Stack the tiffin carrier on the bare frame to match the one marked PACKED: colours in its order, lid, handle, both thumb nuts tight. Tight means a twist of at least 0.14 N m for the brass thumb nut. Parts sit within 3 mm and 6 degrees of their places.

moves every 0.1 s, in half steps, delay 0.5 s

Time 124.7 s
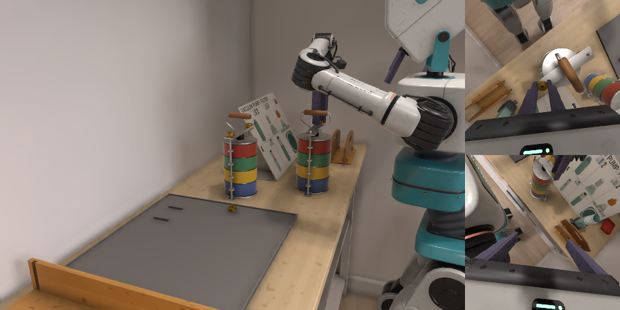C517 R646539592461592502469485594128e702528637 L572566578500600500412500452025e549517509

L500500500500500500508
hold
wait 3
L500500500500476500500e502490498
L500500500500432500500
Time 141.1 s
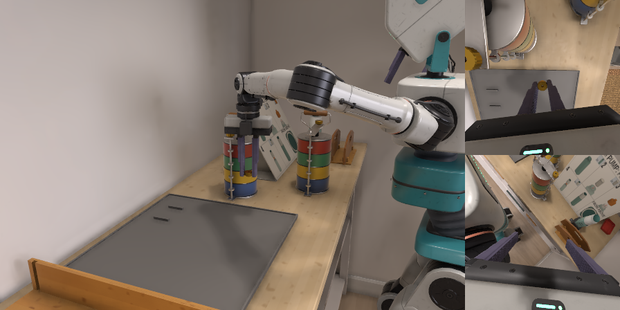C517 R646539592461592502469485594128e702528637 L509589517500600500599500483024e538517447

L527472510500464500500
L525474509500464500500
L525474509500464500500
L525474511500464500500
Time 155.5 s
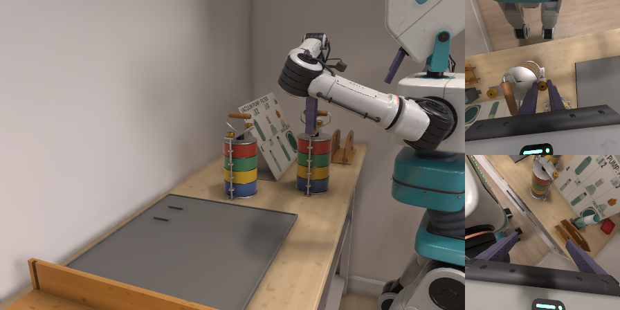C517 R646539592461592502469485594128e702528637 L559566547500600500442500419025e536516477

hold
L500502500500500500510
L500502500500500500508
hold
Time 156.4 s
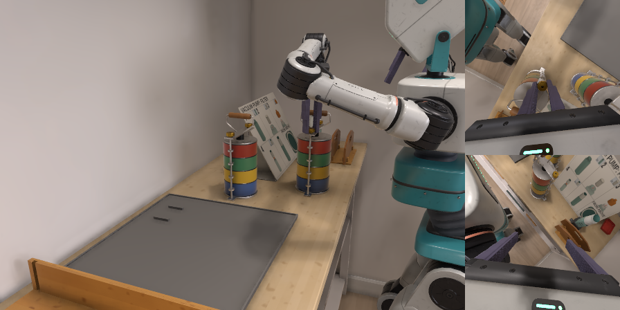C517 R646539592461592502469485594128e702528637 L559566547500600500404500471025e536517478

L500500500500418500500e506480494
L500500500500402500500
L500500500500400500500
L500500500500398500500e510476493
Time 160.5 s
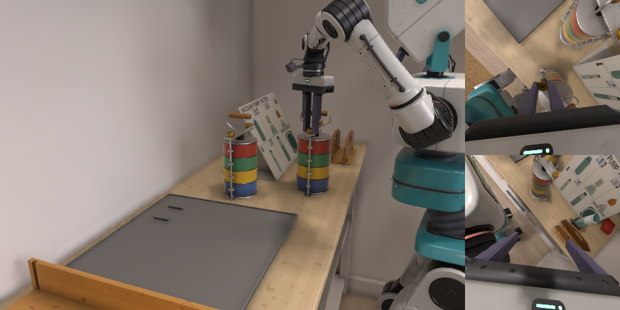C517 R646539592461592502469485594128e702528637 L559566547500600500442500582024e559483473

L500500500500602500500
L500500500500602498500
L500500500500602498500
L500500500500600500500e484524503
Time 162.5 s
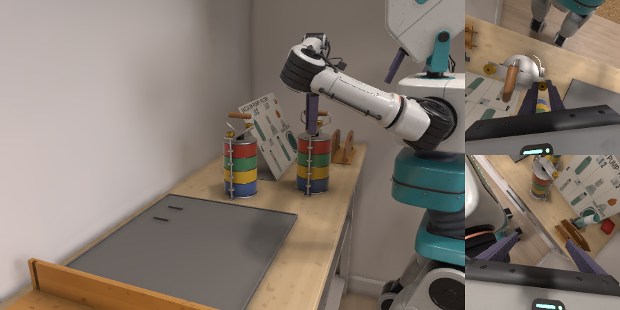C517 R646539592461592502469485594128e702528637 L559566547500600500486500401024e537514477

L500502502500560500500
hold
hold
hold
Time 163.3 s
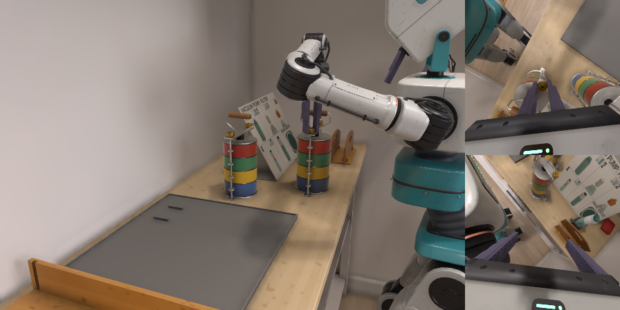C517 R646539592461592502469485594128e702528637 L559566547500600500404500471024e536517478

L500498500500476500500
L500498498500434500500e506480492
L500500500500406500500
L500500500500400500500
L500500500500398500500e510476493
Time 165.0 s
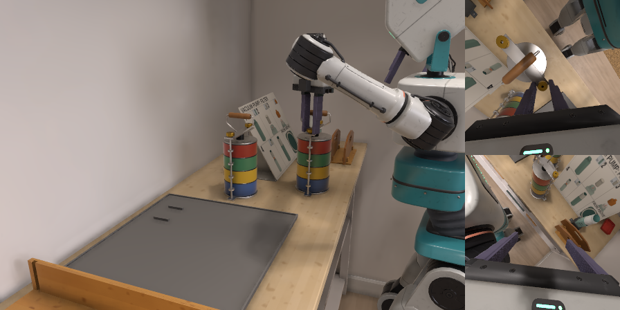C517 R646539592461592502469485594128e702528637 L559566547500600500571500430033e542503474

L500500500500400500500e522470497
L500500500500398502500
L500498500500398502500
L500500500500398500500
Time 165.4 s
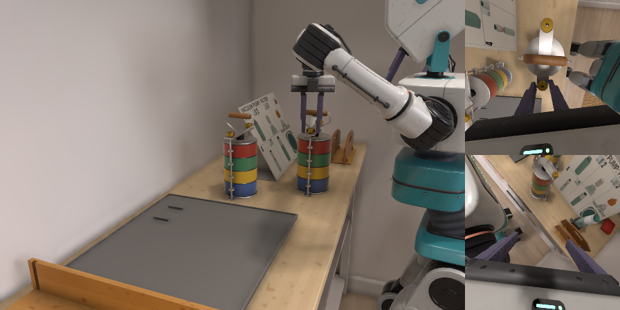C517 R646539592461592502469485594128e702528637 L559566547500600499600500491033e545498473

L500500500500398500500e530470500
L500500500500400502500
L500498500500400502500
L500500500500398500500e522482503
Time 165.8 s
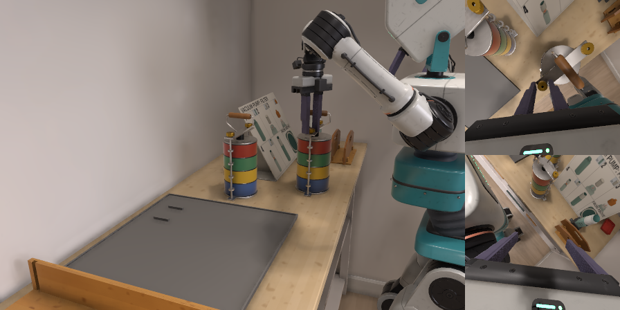C517 R645539592461592502469485594128e702528637 L559566547500600499578500563033e550492473

L500500500500398500500e510492501
L500500500500422500500e498502500
L500500500500464500500
hold
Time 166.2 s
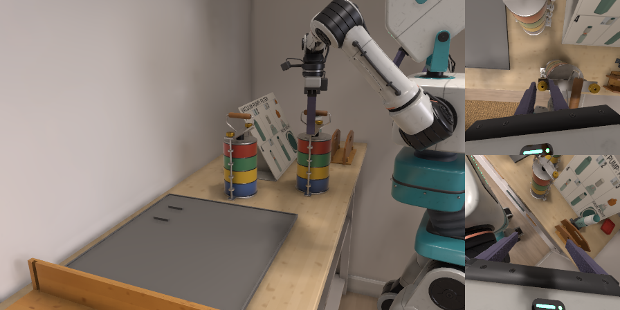C517 R646539592461592502469485594128e702528637 L559566547500600500502500600033e558484473

L500500500500500500500
L500500500500500500467
hold
hold
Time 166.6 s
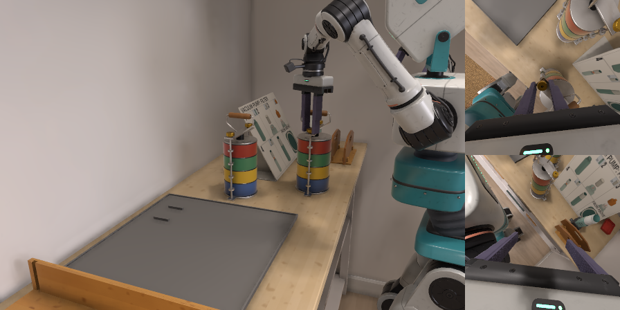C517 R646539592461592502469485594128e702528637 L559566547500600500442500581033e559484473

hold
hold
hold
L500500500500524500500
L500500500500564500500
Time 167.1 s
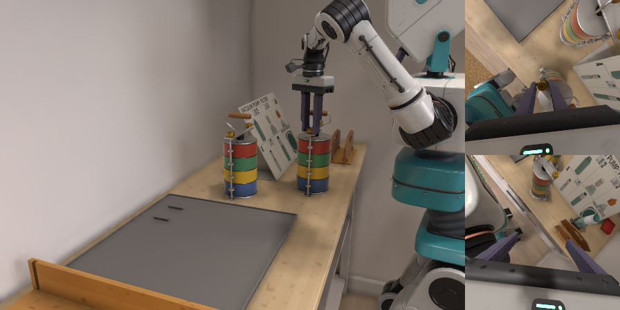C517 R646539592461592502469485594128e702528637 L559566547500600500441500580025e559484473

L500500500500592500500
L500500500500600500500
L500500500500602500500
L500500500500602498500
L500500500500602498500e476526501
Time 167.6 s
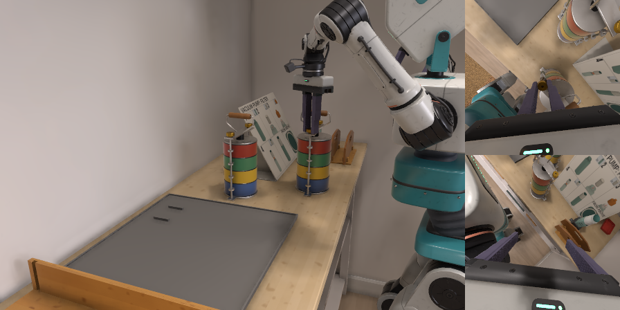C517 R646539592461592502469485594128e702528637 L559566547500600500453500588024e558484473

L500500500500602500500
L500500500500600500500
L500500500500600498500
L500500500500602498500
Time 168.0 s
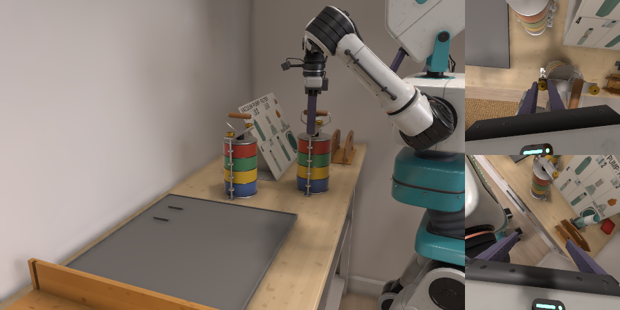C517 R646539592461592502469485594128e702528637 L559566547500600500536500593024e549493473

L500500500500602500500e486524503
L500500500500602498500
L500500500500602498500
L500500500500602498500e488522505
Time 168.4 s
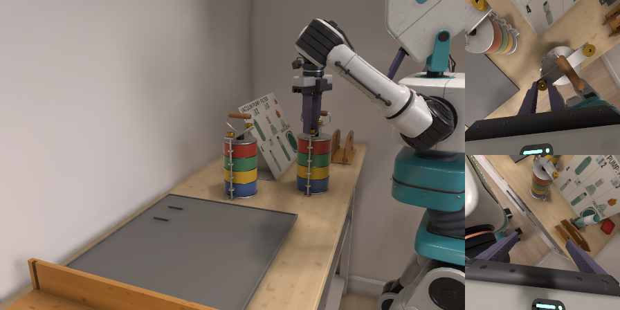C517 R645539592461592502469485594128e702528637 L559566547500600499591500542024e545499473

L500500500500602498500
L502500500500602500500
L502500500500602500500
L500500500500602498500e490522507
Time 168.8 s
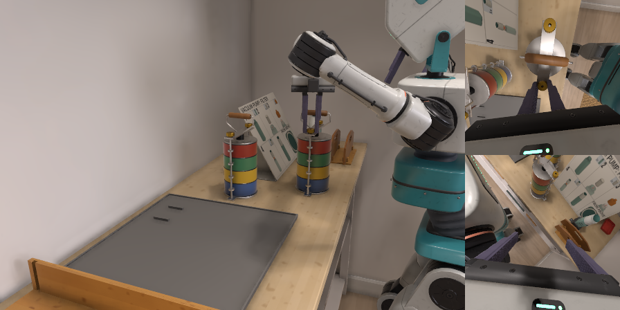C517 R646539592461592502469485594128e702528637 L559566547500600500594500466024e541505474

L500500500500602498500
L500500500500600500500
L500500500500600500500e494518508
L502500500500602500500
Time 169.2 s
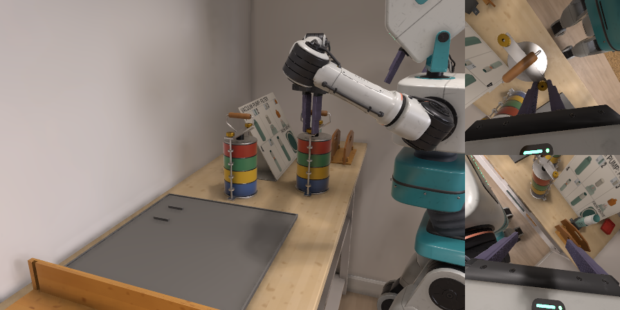C517 R645539592461592502469485594128e702528637 L559566547500600500543500410024e538510475

L502500500500602500500e496516508
L500500500500602500500e502498502
L500500500500602500500
L500500500500580500500e498506504
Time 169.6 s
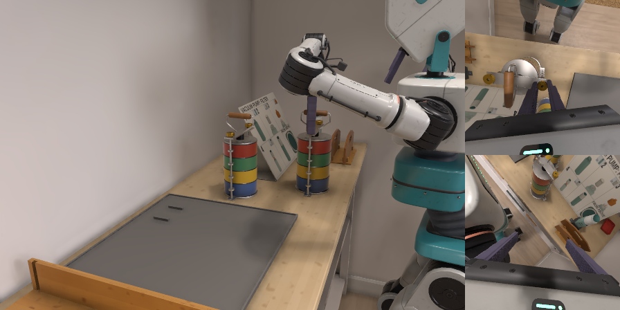C517 R645539592461592502469485594128e702528637 L559566547500600500468500405024e536515477

L500500500498538500500
hold
L500500500500500500500
hold
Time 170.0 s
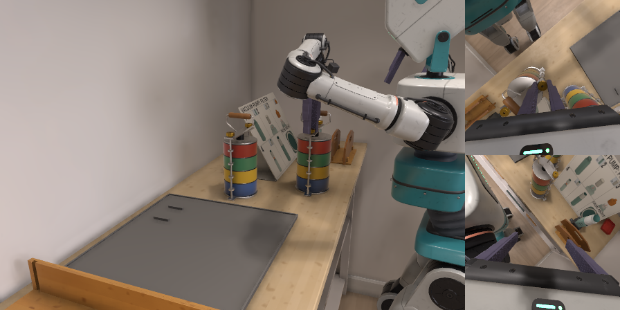C517 R646539592461592502469485594128e702528637 L559566547500600500411500455024e536517477

L500500500500500500510
L500500500500500500508
hold
hold
L500500500500476500500
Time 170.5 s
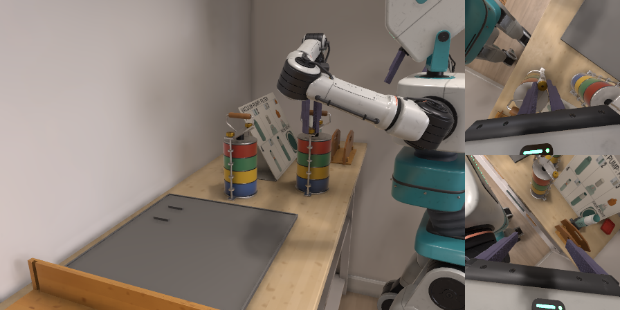C517 R645539592461592502469485594128e702528637 L559566547500600500404500470024e536517478

L500500500500436500500
L500500500500408500500
L500500500500400500500e509476490
L500500500500398500500
L500498500500398500500
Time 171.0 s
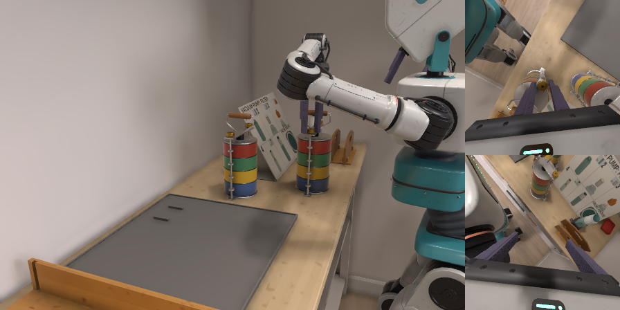C517 R646539592461592502469485594128e702528637 L559566547500600500404500471034e536517478

L500500500500398500500e510476493
L500500502500398502500
L502500500500398500500
L500500500502398500500
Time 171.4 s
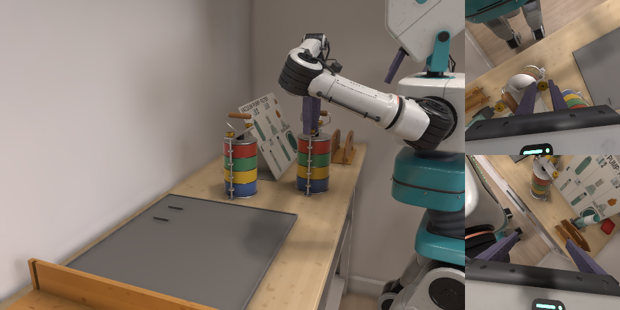C517 R645539592461592502469485594128e702528637 L559567547500600499446499416032e537512476

L500500500500398500500e515472491
L500498500500398500500
L500498500500400502500
L500500500500400502500
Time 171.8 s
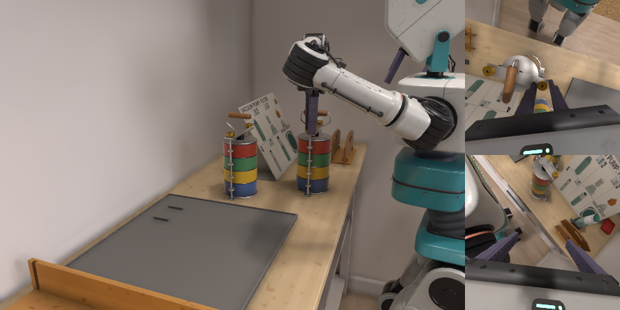C517 R646539592461592502469485594128e702528637 L559567547500600499521499402032e540507475

L500500500500398500500e518472495
L500500500500398500500
L500500500500398500500
L500500500500398500500e524470497
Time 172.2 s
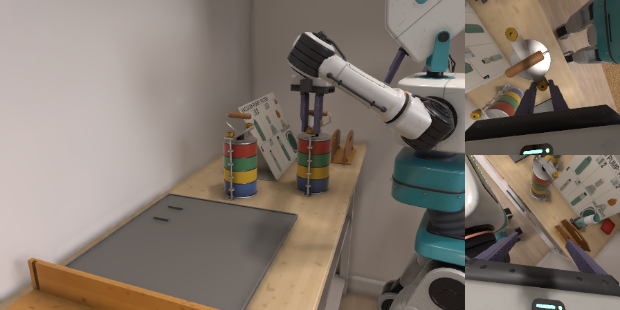C517 R646539592461592502469485594128e702528637 L559566547500600500578500438032e542503474

L500498500500400502500
L502498500500400502500
L502500500500398500500
L500500500500398500500
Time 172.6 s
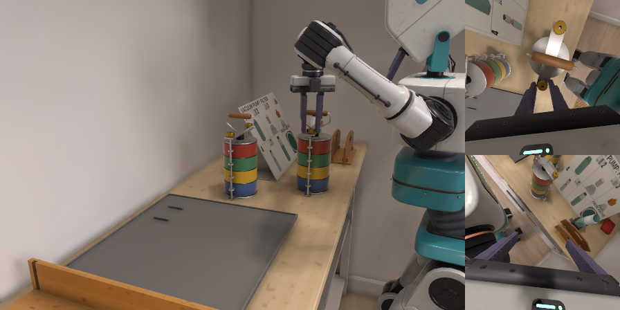C517 R646539592461592502469485594128e702528637 L559566547500600499598500520032e547496473

L498500500500398502500e534468502
L500500500500398502500
L502498500500400500500
L500500500500400500500e516488501
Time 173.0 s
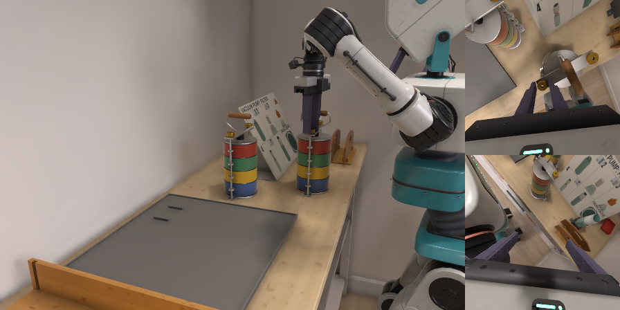C517 R646539592461592502469485594128e702528637 L559566547500600499564500577032e551491473

L498500500500422500500e500500500
L500500500500462500500
L500500500
hold
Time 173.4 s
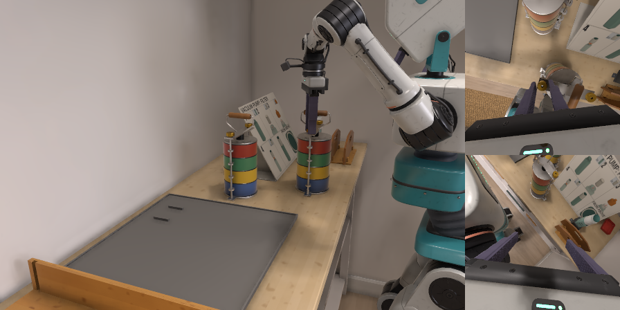C517 R646539592461592502469485594128e702528637 L559566547500600500491500600032e558484473

L500500500500502500467
hold
hold
hold
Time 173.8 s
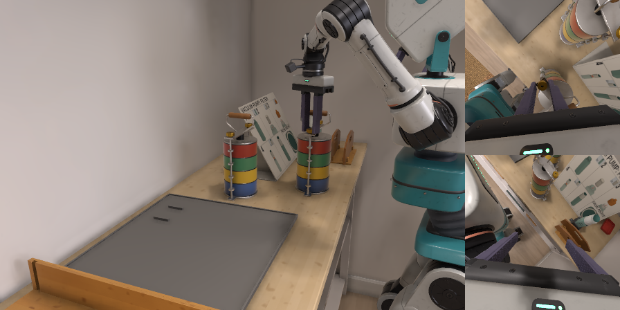C517 R645539592461592502469485594128e702528637 L559566547500600500440500580032e560483474

hold
hold
L500500500500524500500
L500500500500566500500
